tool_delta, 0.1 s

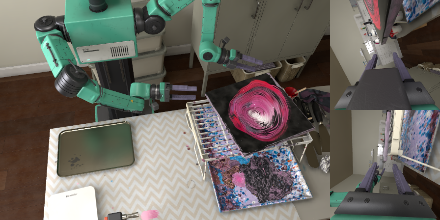R 111 896 726, 100 0 -5, 0 100 0, 46. L 390 877 862, 95 28 -9, -26 94 22, 46. Camera 1038, -1 81 58, 100 1 0

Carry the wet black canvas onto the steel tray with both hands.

R499499511 L501502503506516499500
